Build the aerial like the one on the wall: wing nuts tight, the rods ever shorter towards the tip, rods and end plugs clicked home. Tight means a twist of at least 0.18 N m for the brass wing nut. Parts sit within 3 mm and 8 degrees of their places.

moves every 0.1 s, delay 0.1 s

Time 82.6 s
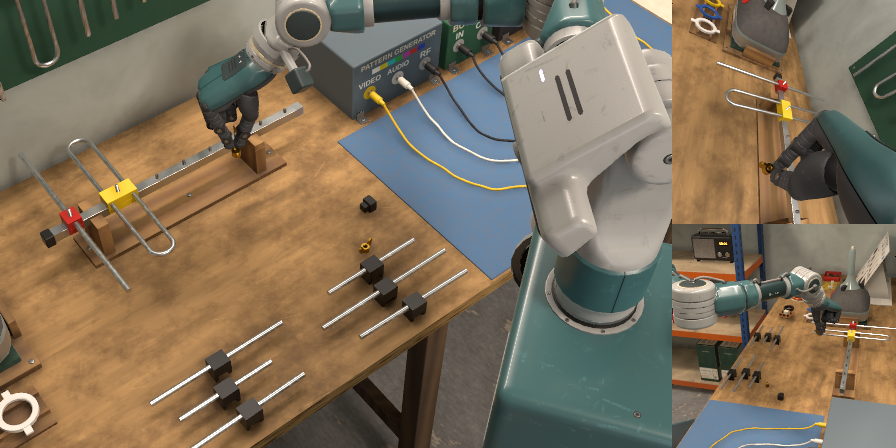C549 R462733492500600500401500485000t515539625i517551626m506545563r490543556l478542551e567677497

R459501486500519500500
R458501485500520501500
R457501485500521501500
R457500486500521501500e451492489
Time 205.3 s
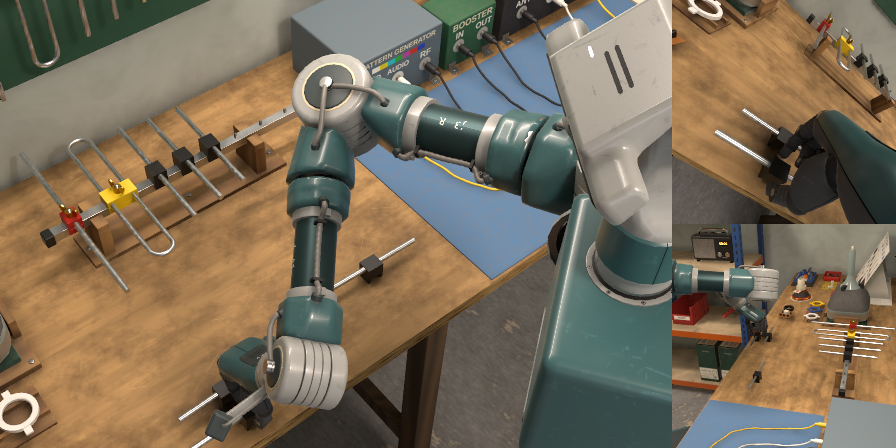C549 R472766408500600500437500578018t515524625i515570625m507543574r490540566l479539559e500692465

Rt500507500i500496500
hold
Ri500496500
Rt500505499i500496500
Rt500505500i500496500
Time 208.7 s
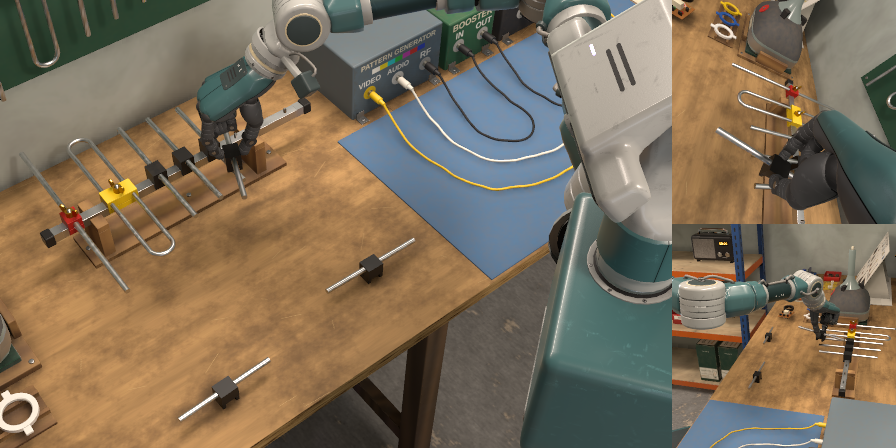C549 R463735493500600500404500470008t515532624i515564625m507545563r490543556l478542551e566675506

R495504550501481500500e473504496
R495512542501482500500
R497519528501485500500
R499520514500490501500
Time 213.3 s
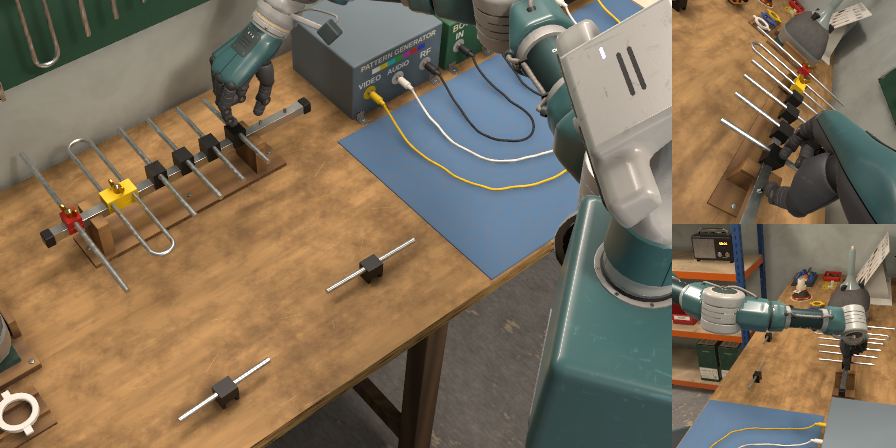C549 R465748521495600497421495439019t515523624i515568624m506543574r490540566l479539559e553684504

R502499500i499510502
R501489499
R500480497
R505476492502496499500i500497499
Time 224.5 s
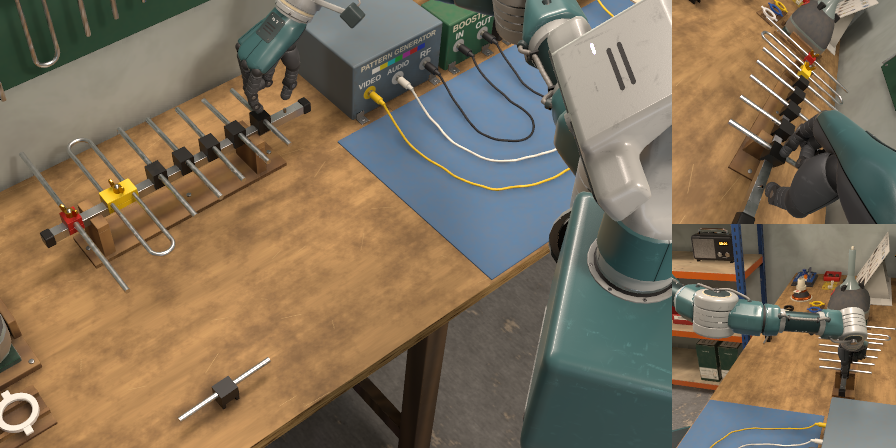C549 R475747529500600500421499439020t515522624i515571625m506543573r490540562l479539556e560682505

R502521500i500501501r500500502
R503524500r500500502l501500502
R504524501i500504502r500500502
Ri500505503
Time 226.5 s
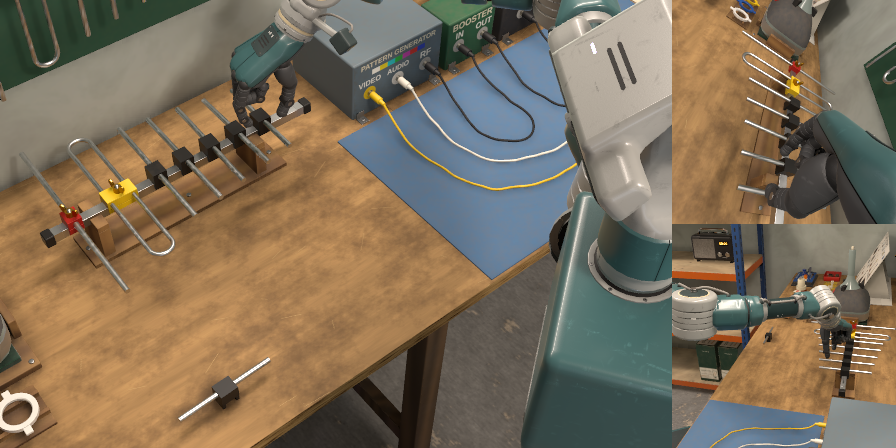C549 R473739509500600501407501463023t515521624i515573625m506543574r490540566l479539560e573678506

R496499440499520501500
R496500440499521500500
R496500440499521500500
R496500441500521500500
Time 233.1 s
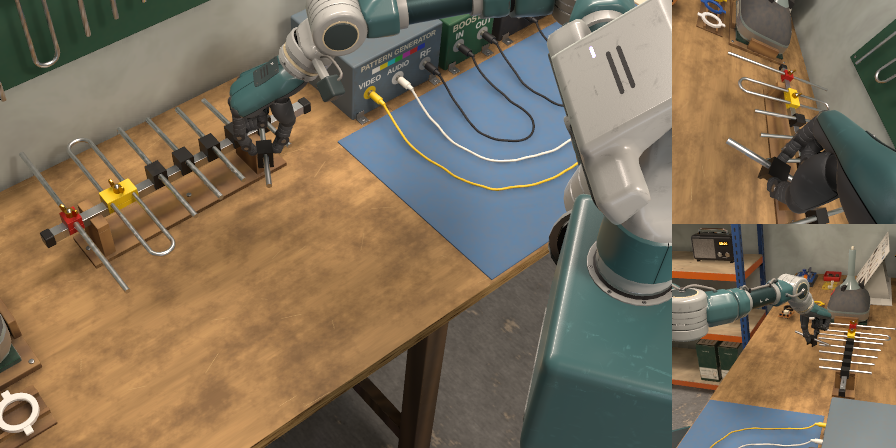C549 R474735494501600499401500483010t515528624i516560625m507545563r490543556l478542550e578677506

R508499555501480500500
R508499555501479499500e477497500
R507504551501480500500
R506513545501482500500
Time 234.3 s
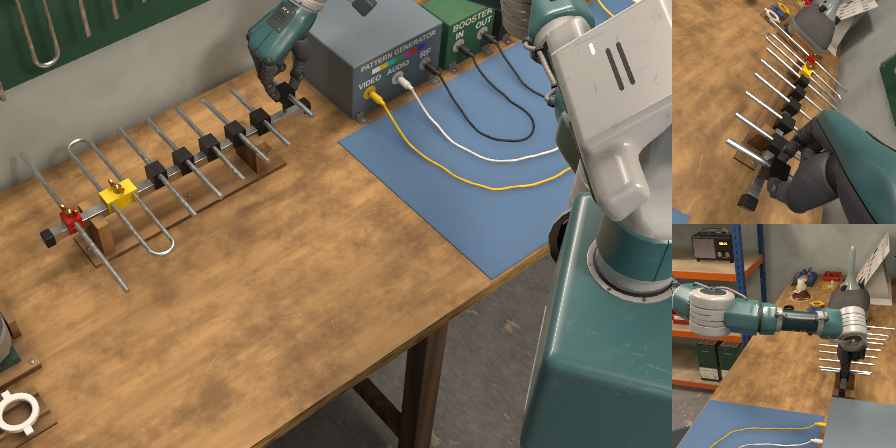C549 R479744532500600500422500438010t515528624i516560625m507545563r490543556l478542550e562681505

R500509497
R500510497499501499500
R500507497
R500506498
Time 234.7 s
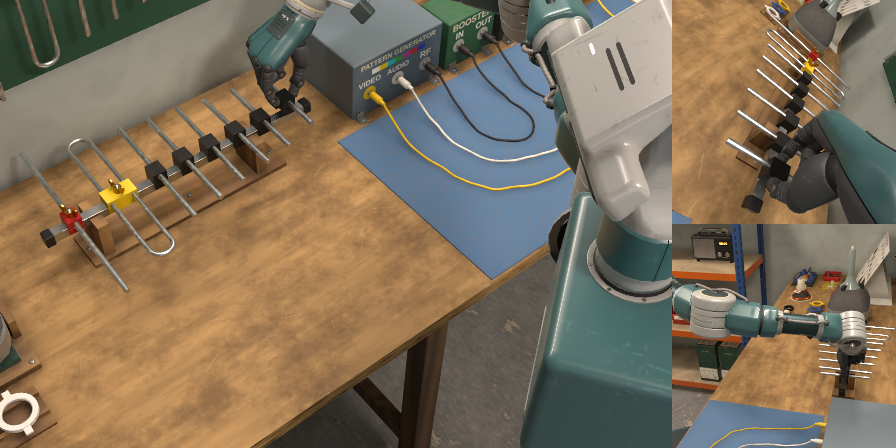C549 R478748531501600499421500439010t515528624i516560625m507545563r490543556l478542550e562682505

R501506498
R501505499
R501504499
hold
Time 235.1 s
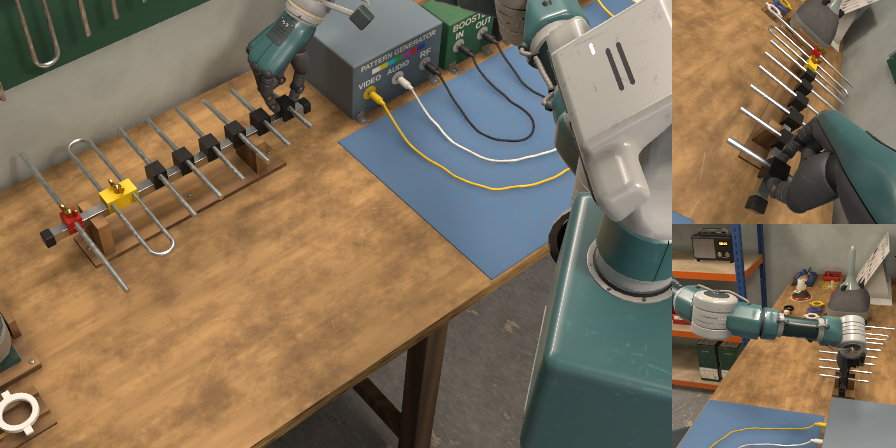C549 R478750531501600499421500439010t516528624i516560625m507545563r490543556l478542550e561683505

hold
Rt501511497i501490497
R501500499t500504499i500497499
Rt500499500i500501500
R501499498t500499500i500501500
R501497498t500498500i500501500
R501495499t500498500i500502500
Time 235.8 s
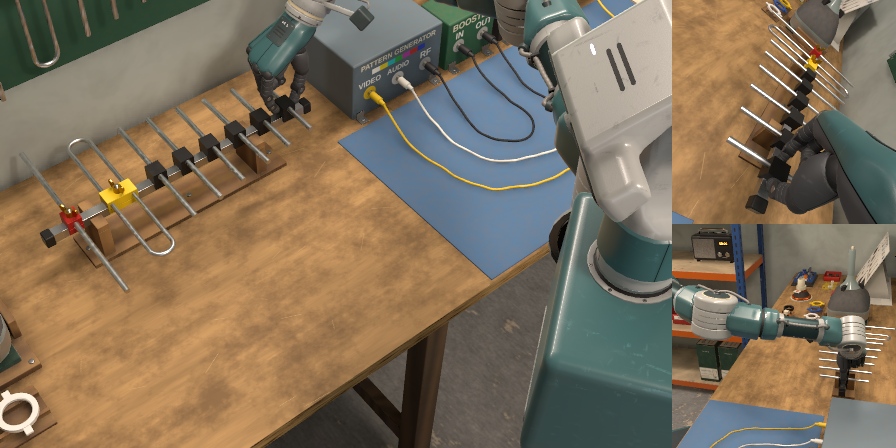C549 R478750531501600499421500439012t516527624i515562625m507545563r490543556l478542550e561683505

R502490500501500501500t500494500i500507500m500500502r500499501l500499501
R505486502i500509500r500499502l501497503e504493501
R512487508t500497500m500499507r500498506l500499504
R517494513m499500506r500499504l501498504
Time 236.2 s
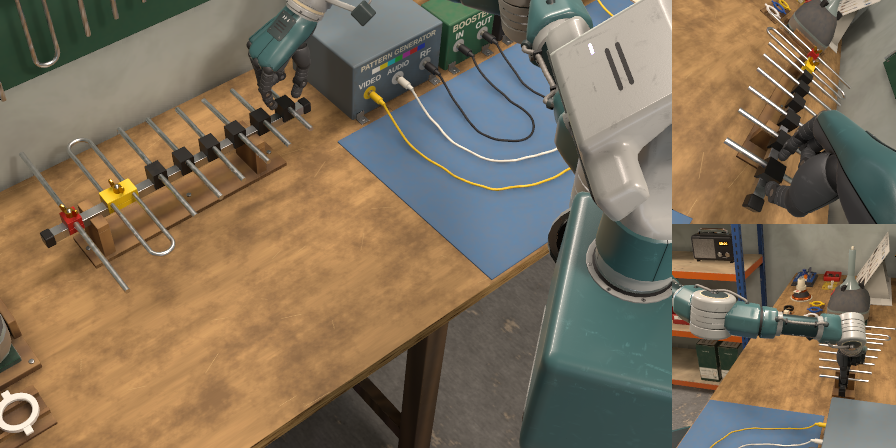C549 R479747532500600500421500439020t516522624i515568626m507545564r490542557l478541551e562682505

R514503511t500501500m499500506r500497504l501499505
R507509504m500499505r500499505l501499504
R502513499t499501500m500499504l500500503
R502517499i499500500m500500502r500501503l500500502
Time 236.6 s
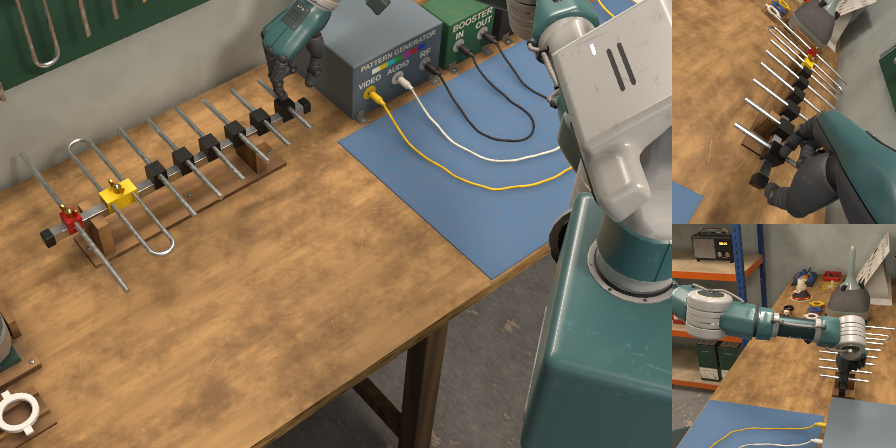C549 R484747536499600500421499439021t516522624i516571625m506544571r490539563l479539557e564681506

R502522500m500500501
R503525501r500500501
R504525502i499503502m500500501
Ri499505503
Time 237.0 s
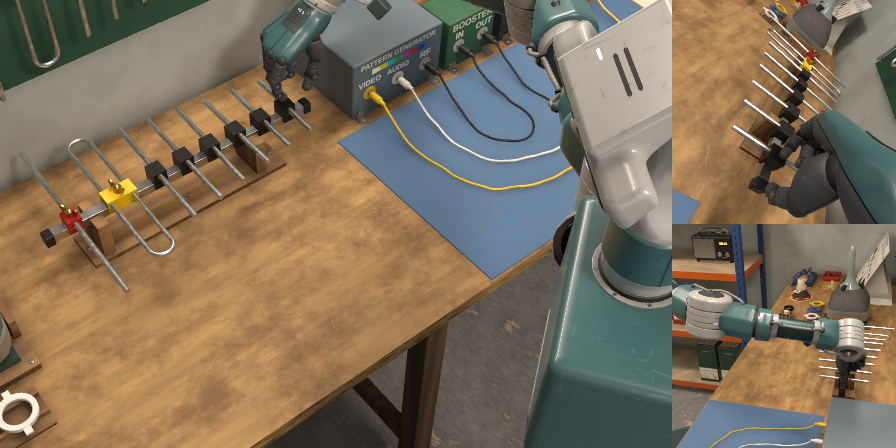C549 R483748535496600498421496439019t515522624i515568623m506543574r490540565l478539559e563683505

Ri499506503
R504524502i499507503
Ri499508503
R504521502t500494500i500516503
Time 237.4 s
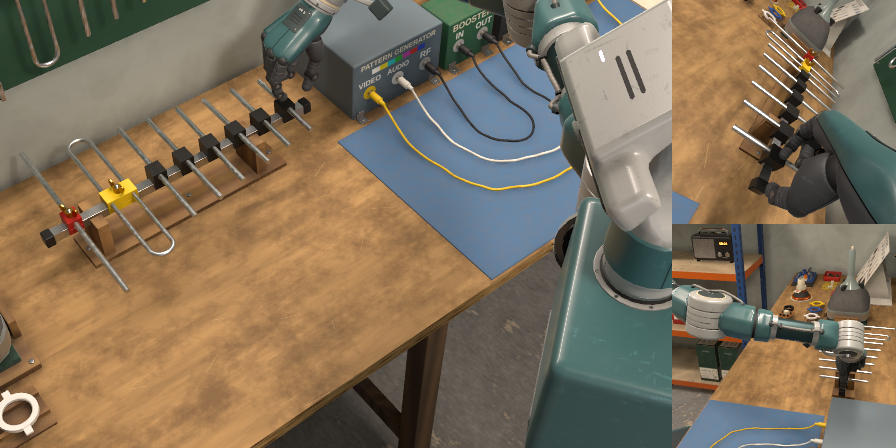C549 R483748535495600498421495439018t515522624i515567624m506543574r490540566l478539559e562683505

R504515502t500488500i500524502
R504507501t500483500i500533500
R502498499t500482500i501539497
R499489496t500482500i502542493
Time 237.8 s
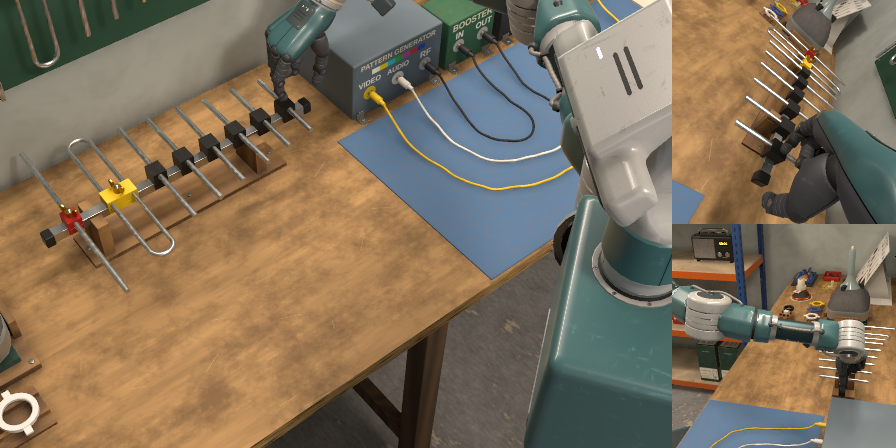C549 R485747537498600498420497439039t515509624i516581626m506543574r490540566l478539559e564683505

R497480496t501482499i502524493
R501469496i499501500
R505459495t500493499i498491504e507486500
R511456489e516484501
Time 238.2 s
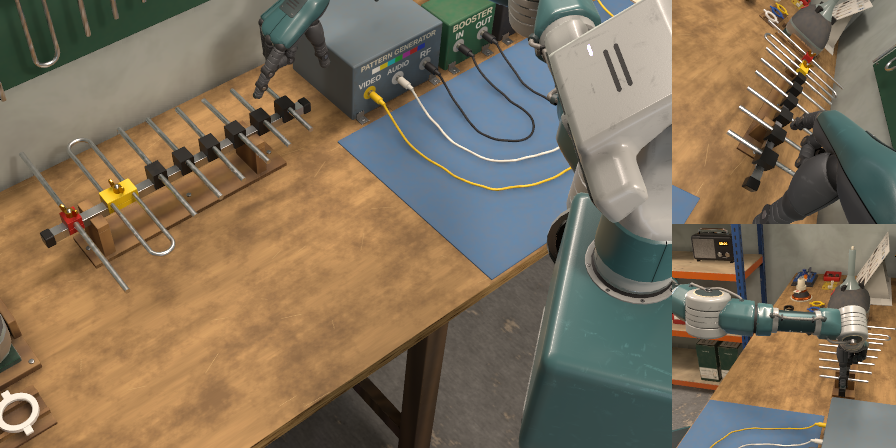C549 R483739536500600500421500439075t515489623i516613620m506544574r490540566l478539559e565680506

R518459478e530490501
R525469468i500498501
R530477462
R532485460
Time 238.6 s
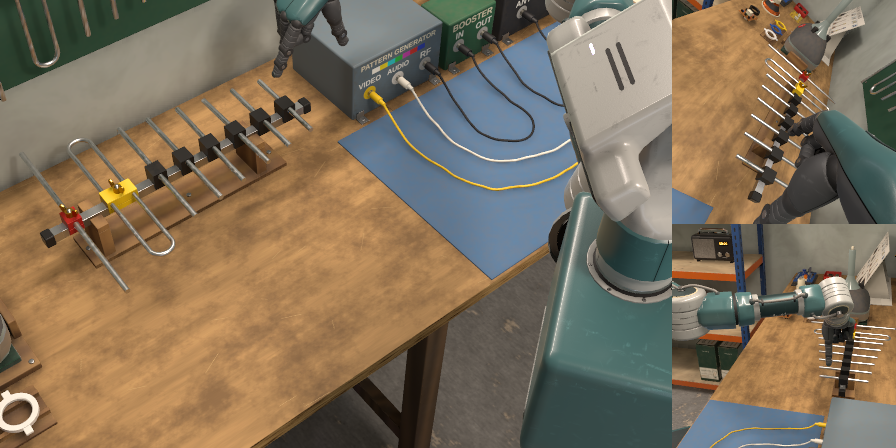C549 R491724527500600501421500439073t515488623i515606623m506544574r490540566l478539559e577676506

R531489462
R525491468
R518494476
R510496485
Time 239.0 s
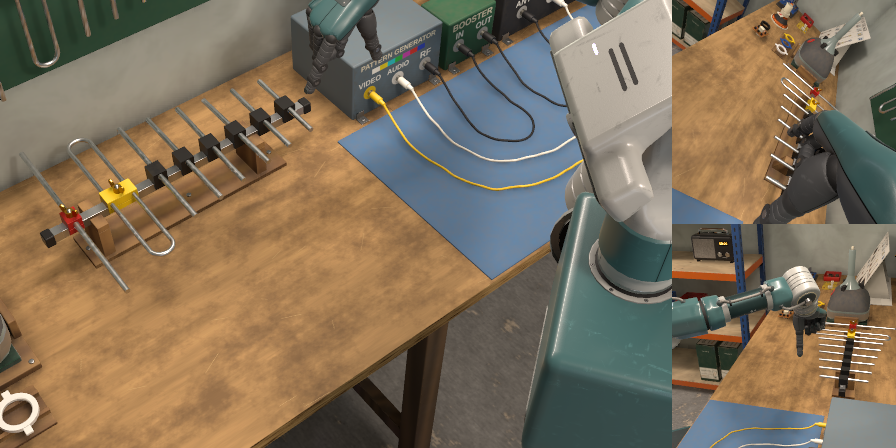C549 R502719513500600501421501439072t515488623i515606624m506544574r490540566l478539559e594680503

R505498493
hold
hold
hold
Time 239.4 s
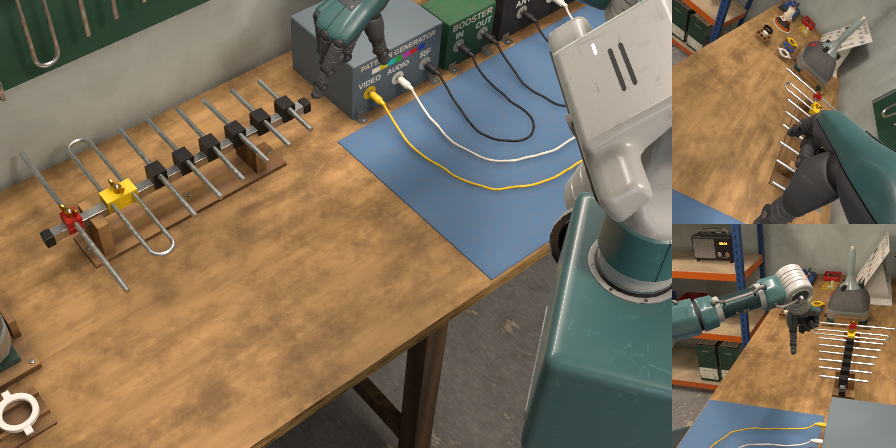C549 R504719510500600500421500439072t515488623i515606624m506544574r490540566l478539559e597680502

hold
hold
hold
hold
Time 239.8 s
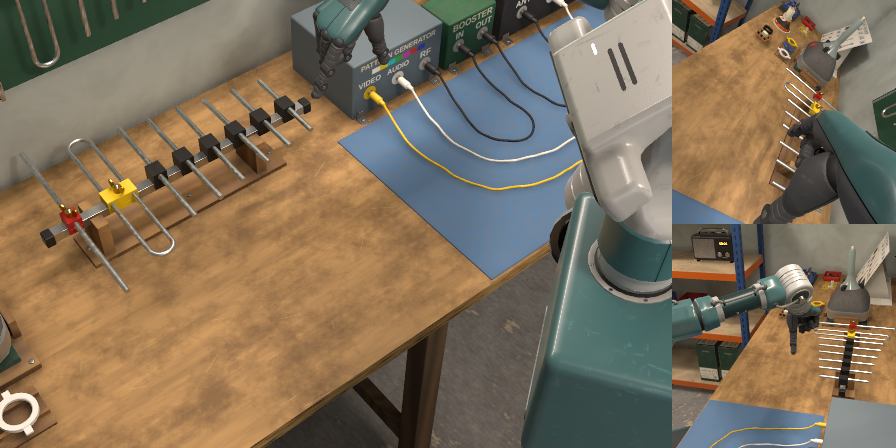C549 R504719510500600500421500439072t515488623i515606624m506544574r490540566l478539559e597680502

hold
hold
hold
hold
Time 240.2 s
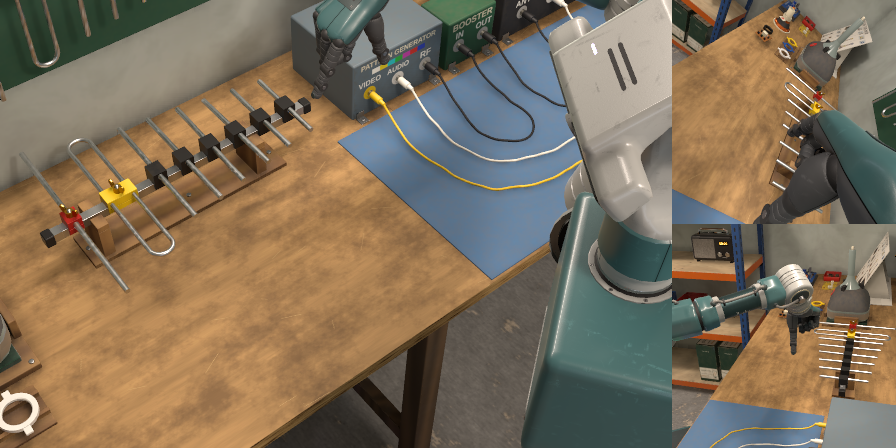C549 R504719510500600500421500439072t515488623i515606624m506544574r490540566l478539559e597680502

done
